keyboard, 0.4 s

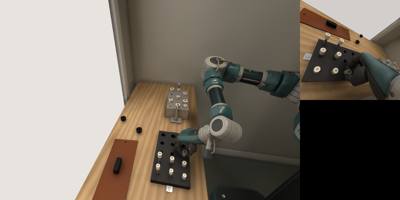R 140 535 356, 0 100 0, -81 0 58, 12, tips 15 32 124, 24 58 126, 6 60 125, -10 40 60, -21 40 55. Base. Camera 1439, -1 59 81, 100 1 0

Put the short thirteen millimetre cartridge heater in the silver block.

> r12 x12 thumb 0 1 0 ring 0 1 -3 little 0 1 -2
